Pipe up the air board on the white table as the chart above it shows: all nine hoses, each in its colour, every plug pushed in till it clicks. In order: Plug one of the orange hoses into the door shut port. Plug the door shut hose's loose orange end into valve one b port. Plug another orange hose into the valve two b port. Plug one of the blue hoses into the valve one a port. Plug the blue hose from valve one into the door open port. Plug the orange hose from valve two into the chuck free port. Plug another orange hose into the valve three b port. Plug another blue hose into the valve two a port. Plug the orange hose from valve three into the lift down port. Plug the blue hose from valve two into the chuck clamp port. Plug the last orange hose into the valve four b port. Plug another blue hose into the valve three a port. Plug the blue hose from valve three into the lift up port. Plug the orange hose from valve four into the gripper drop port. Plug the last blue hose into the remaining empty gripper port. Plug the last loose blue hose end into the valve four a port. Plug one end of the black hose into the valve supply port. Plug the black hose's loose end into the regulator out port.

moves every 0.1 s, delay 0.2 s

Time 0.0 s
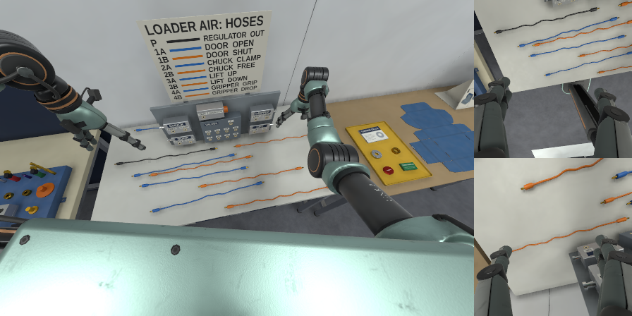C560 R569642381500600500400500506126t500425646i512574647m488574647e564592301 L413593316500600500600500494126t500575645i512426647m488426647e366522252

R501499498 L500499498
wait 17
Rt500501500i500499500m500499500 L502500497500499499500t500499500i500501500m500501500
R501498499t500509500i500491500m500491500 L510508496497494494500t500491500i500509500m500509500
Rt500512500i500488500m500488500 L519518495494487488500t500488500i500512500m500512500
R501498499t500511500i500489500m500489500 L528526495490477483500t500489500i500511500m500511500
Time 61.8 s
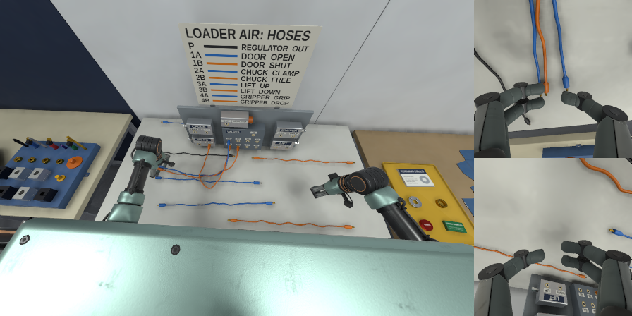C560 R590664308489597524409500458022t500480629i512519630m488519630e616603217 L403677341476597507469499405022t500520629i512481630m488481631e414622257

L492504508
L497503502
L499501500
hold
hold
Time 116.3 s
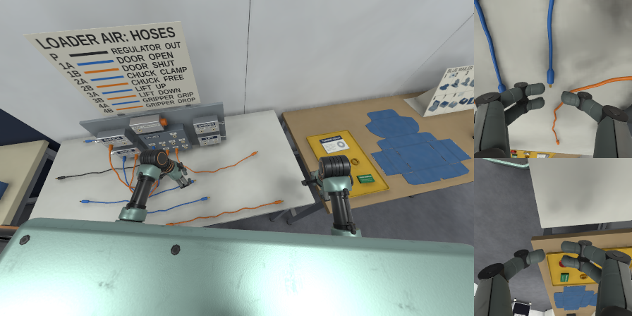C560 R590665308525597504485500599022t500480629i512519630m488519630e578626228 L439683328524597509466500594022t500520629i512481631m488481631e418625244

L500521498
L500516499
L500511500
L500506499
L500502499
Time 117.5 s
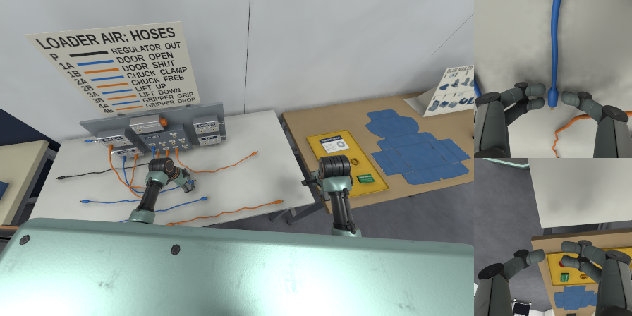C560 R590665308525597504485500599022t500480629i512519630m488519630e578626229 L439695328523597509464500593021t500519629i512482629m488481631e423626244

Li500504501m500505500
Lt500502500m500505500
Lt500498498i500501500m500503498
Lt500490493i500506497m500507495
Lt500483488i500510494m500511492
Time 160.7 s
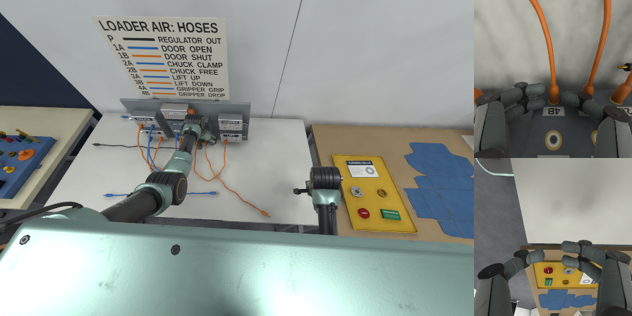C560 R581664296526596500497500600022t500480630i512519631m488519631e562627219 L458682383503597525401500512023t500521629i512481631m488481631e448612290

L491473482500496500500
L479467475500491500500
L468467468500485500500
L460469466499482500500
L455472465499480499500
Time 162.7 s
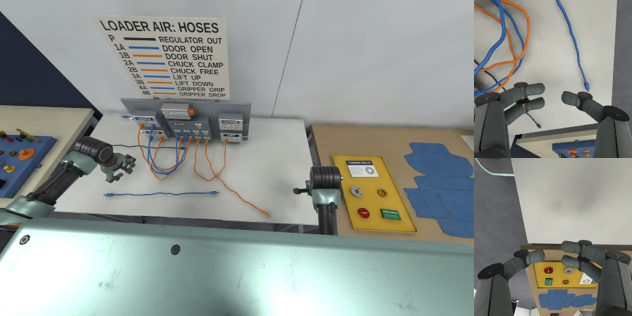C560 R581664297526596500497500600022t500480630i512519631m488519631e563627219 L372662326477597512458501409022t500520629i512481631m488481630e373591243

L449519475500478501500
L456520479500481500500
L466519484500485500500
L479515489499490501500
L491510494500495501500
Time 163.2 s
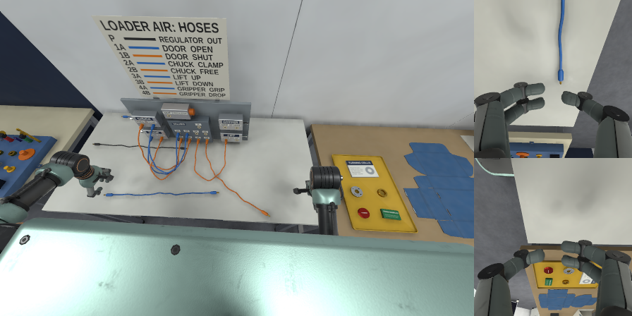C560 R581664297526596500497500600022t500480630i512519631m488519631e563627219 L346673315475597502494500400022t500520629i512481631m488481630e369582241

L498505497
hold
hold
hold
hold
hold
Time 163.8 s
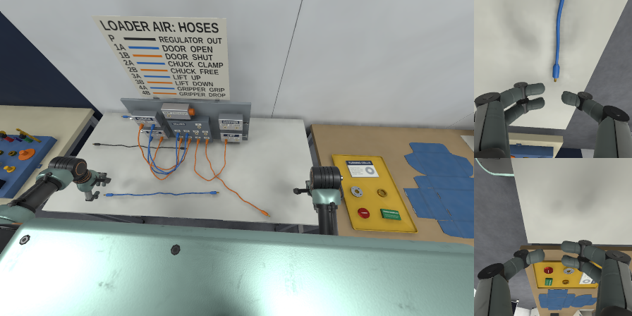C560 R581664297526596500497500600022t500480630i512519631m488519631e563627219 L341677312474597500501500400022t500520629i512481631m488481630e371587242

L502498499
hold
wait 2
L501503498
L502509497
L502518496500499499500
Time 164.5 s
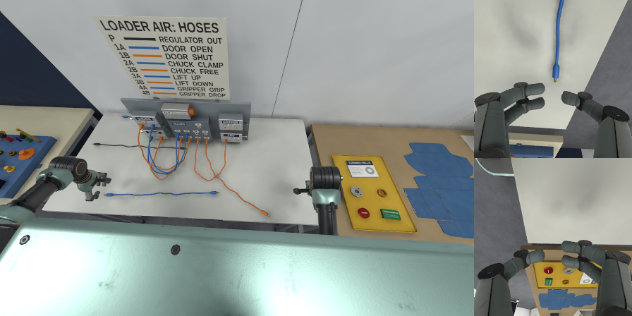C560 R581664297526596500497500600022t500480630i512519631m488519631e563627219 L342677312474597500501500400022t500520629i512481631m488481630e371587241

L502525496
L501528497
L501525498500500500500
L502521498
L502516498
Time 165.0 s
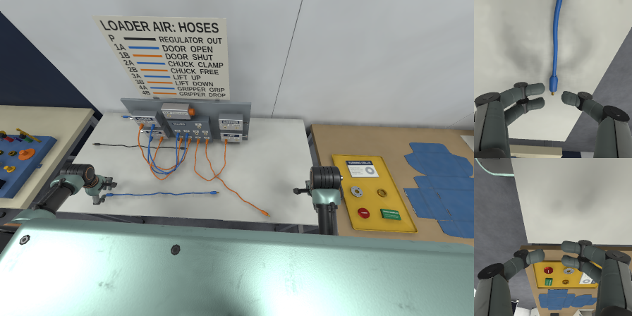C560 R581664297526596500497500600022t500480630i512519631m488519631e563627219 L342688311475597499502500400022t500520629i512481631m488481630e377596243

L501511499
L501506499
hold
hold
hold
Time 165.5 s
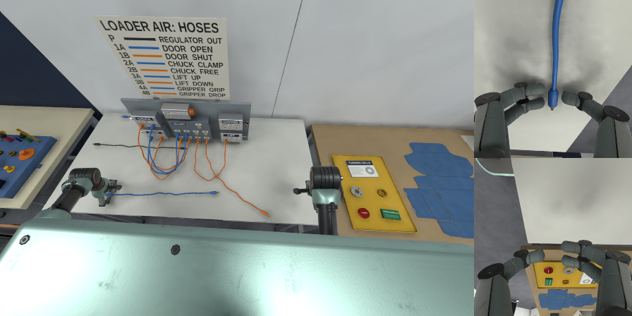C560 R581664297526596500497500600022t500480630i512519631m488519631e563627219 L342695311475597499502500400022t500520629i512482630m488481630e382602245

Lt500495500i500503501m500504500
Lt500494500i500504501m500505500
hold
Lt500496500i500504501m500505500
L500500498i500504501m500505500
Lt500502500i500504501m500502500
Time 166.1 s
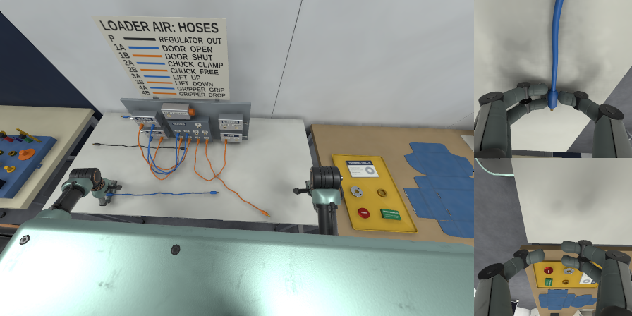C560 R581664297526596500497500600022t500480630i512519631m488519631e562627219 L342695311475597500502500400013t500515629i512485630m488485630e382602245

Li500504501m500499500
Lt500498498i500501500m500503499
Lt500489494i500505497m500508496
Lt500482489i500510494m500514492
L501499498t500482488i500513492m500515491
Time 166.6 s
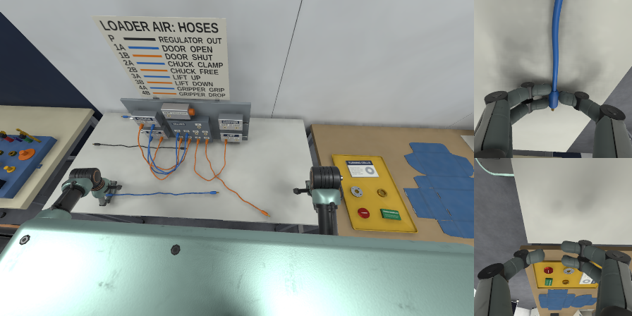C560 R581664297526596500497500600022t500480630i512519631m488519631e562627219 L342695311475597500502500400010t500515629i512489630m488488630e382602245

L501493498t500482488m500516491
L502486499500501500500i500514493
L509476503501506500500t500485490i500512494m500514493
L520469506501513500500t500487492i500510495m500513494
L533466511501521499500
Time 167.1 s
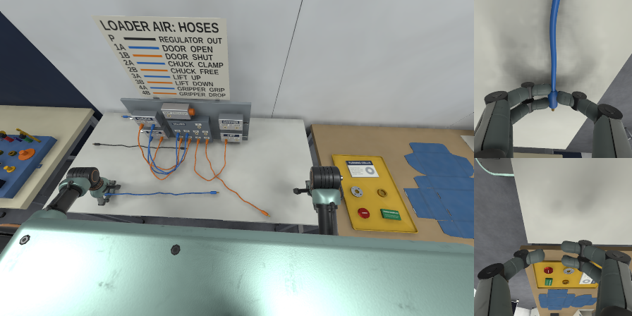C560 R581664297527596500497500600022t500480630i512519631m488519631e563627219 L343692311475597500501500400007t500513629i512490630m488488631e381600244

L542466515501525498500t500485490i500512493m500514492
L545467519501526498500t500483488i500513492m500516491
L546468522501526499500t500481487i500515491m500517490
L545470523501524499500
L545471524500522498500t500484490i500513493m500515492
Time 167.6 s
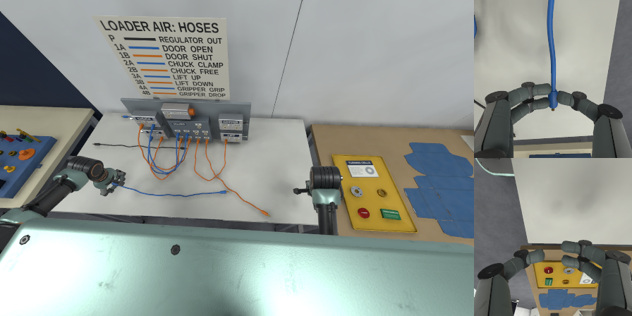C560 R581664297527596500497500600022t500480630i512519631m488519631e563627220 L361675319479597511462502408007t500513629i512490630m488488631e373589239

L545472525499521499500t500486491i500511494m500514493
L546472527499521499500
L545475528499520500500
L546477529499520500500
L548480530499520500500
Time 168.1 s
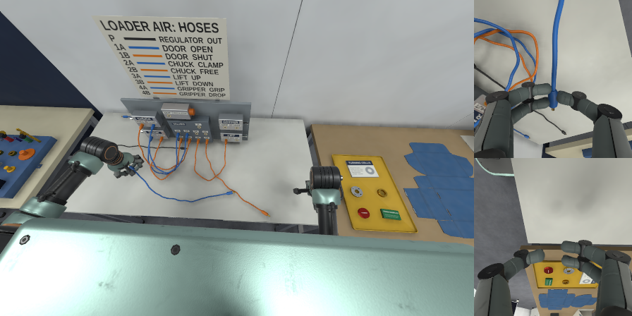C560 R581664297527596500497500600022t500480630i512519631m488519631e563627219 L384661332486597518429503429007t500513630i512490631m488488631e377595243

L548483531499519501500
L548488531499519501500
L549492531500519501500t500485490i500512493m500514492
L550498531500519501500i500511493
L549505530500519501500
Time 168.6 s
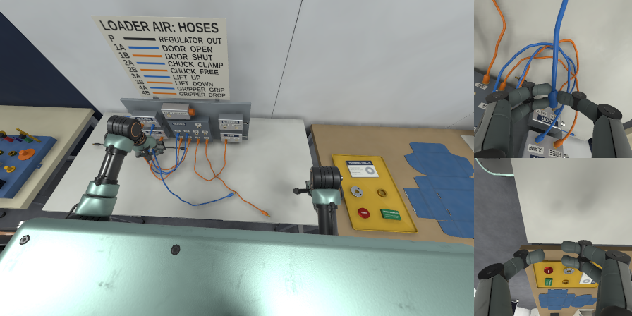C560 R581664297527596500497500600022t500480630i512519631m488519631e562627219 L409653349492598520409501458007t500513630i512490631m488488631e400615259

L548513530500520501500
L545520528500519501500t500484489i500513492m500515491
L541526527501518500500t500482487i500514491m500517490
L537530525501517500500t500481486i500515490m500518489
L528528520501514500500
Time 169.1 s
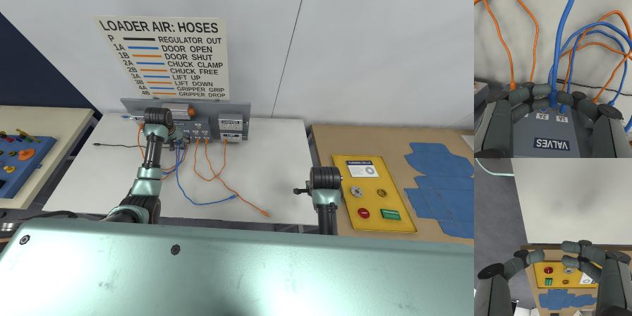C560 R581664296526596500497500600022t500480630i512519631m488519631e562627219 L433659364498598521400499491007t500513630i512490631m488488631e429621274

L521524517501511500500
L510515514
L504506511501502499500
Lt500482487i500514491m500517490
L499499501501500500500t500485490i500512493m500514492
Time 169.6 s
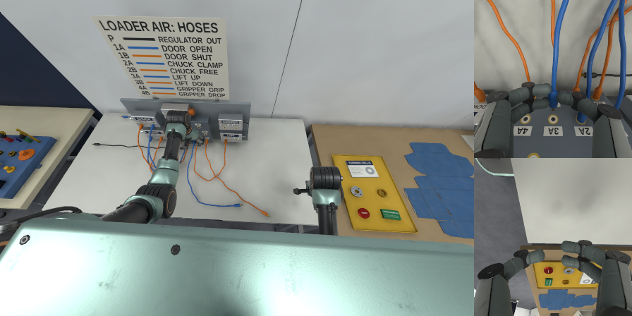C560 R581664296526596500497500600022t500480630i512519631m488519631e562627219 L445671374502598521401499510007t500513630i512490631m488488631e440618282

Li500511493
hold
hold
hold
hold
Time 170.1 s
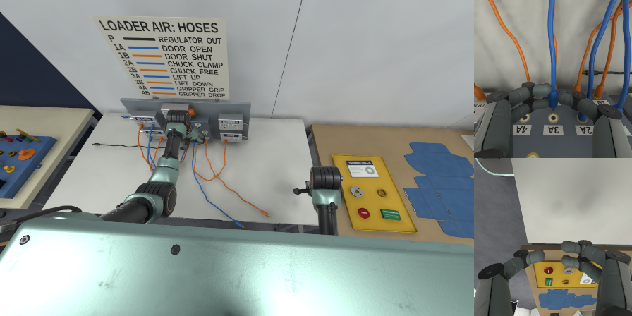C560 R581664296526596500497500600022t500480630i512519631m488519631e562627219 L445671376502597522401500511007t500513630i512490631m488488631e440617283

L499499499
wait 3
L499498500
L499497501
L500496503
L500496503
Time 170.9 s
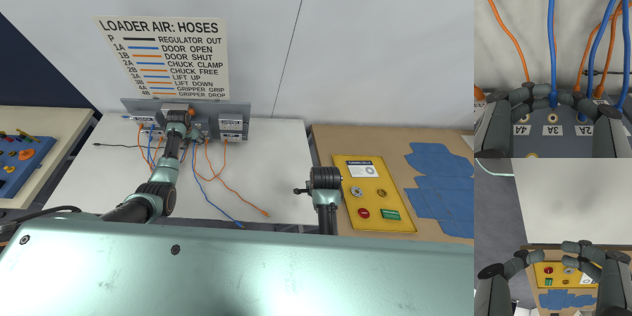C560 R581664296526596500497500600022t500480630i512519631m488519631e562627219 L444671376502597522401500511007t500513630i512490631m488488631e440617283

L500496504
L500497505
L500498505
L500499504
L500499505
